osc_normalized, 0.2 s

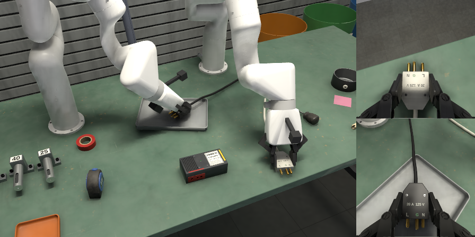R 259 24 49, -6 65 -76, 100 9 0, 49. L 631 150 32, 47 -26 -85, -48 -88 0, 49. Camera 1045 -472 774, -65 40 -64, 55 84 -3

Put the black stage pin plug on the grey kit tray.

[-0.004, 0.005, -0.057, 0.000, 0.000, 0.000, 0.24, 0.000, -0.036, -0.007, 0.001, -0.011, 0.009, 0.23]
